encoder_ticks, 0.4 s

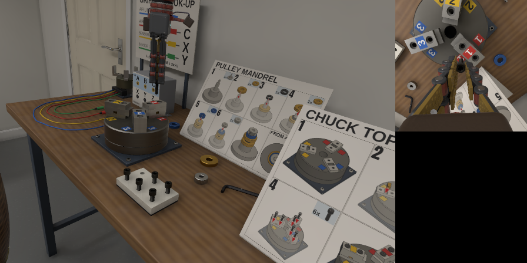R joints 27 15 25 84 0 57 -139, 563 -278 222, -1 0 -100, 93 36 -1, 14. Torso joints 253. Camera -149 -656 408, 87 28 -41, 35 -93 11
2361,2216,2332,3001,2044,2697,471,14,253

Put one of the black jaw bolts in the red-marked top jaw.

2339,2255,2335,2973,2048,2677,224,0,253
